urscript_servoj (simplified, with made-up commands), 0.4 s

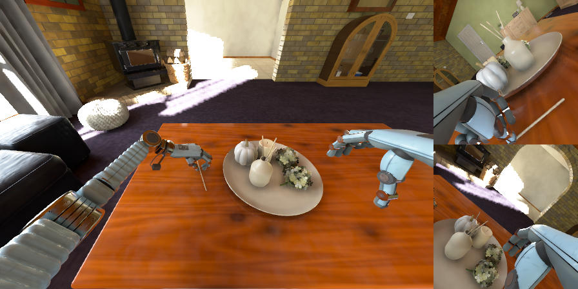R joints -27 86 81 144 75 -68 51, 518 -300 283, 0 0 -100, 100 0 0, 108, tips 16 23 126, 25 155 127, 7 155 127, -11 156 122, -28 156 103. L joints 77 41 -26 57 97 -65 -68, 761 75 32, 3 -8 -100, -27 96 -8, 12, tips 16 -75 127, 26 -103 127, 6 -103 128, -10 -63 71, -21 -61 62. Torso joints 22. Camera 311 0 526, 78 0 -63, 0 -100 0
right: servoj([-0.4768, 1.4932, 1.4059, 2.5088, 1.3054, -1.1850, 0.8833])
right: rq_move(0)
right: set_thumb([0.016, 0.023, 0.126])
right: set_index([0.025, 0.155, 0.127])
right: set_middle([0.007, 0.155, 0.127])
right: set_ring([-0.011, 0.156, 0.122])
right: set_little([-0.028, 0.156, 0.103])
left: servoj([1.3510, 0.7177, -0.4594, 0.9922, 1.6849, -1.1392, -1.1877])
left: rq_move(226)
left: set_thumb([0.016, -0.075, 0.127])
left: set_index([0.026, -0.103, 0.127])
left: set_middle([0.006, -0.103, 0.128])
left: set_ring([-0.010, -0.063, 0.071])
left: set_little([-0.021, -0.061, 0.062])
set_torso([0.022])

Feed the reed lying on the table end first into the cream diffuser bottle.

right: servoj([-0.4769, 1.4934, 1.4058, 2.5095, 1.3037, -1.1858, 0.8844])
left: servoj([1.0923, 0.8043, -0.4227, 1.4294, 1.6656, -0.9826, -0.9950])
left: rq_move(227)
left: set_index([0.025, -0.103, 0.127])
